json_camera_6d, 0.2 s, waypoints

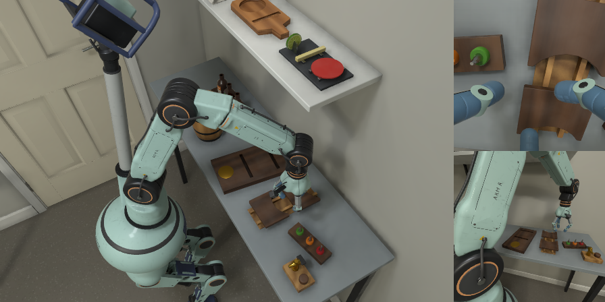R 217 156 1216, 7 63 78, -10 -77 63, 51, tips 0 -34 147, 29 17 146, -29 17 146. Base. Camera 1176, -7 -63 -77
{"arm": {"position": [0.217, 0.156, 1.216], "rotation": [-0.992, 0.123, -0.015, -0.105, -0.769, 0.630], "gripper": 0.051, "thumb": [0.000, -0.034, 0.147], "index": [0.029, 0.017, 0.146], "middle": [-0.029, 0.017, 0.146]}, "base": [0.000, 0.000, 0.000]}

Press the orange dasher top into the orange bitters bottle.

{"arm": {"position": [0.240, 0.204, 1.194], "rotation": [-0.989, 0.144, -0.023, -0.126, -0.763, 0.635], "gripper": 0.051, "thumb": [0.000, -0.035, 0.147], "index": [0.030, 0.017, 0.146], "middle": [-0.028, 0.016, 0.146]}, "base": [0.000, 0.000, 0.000]}
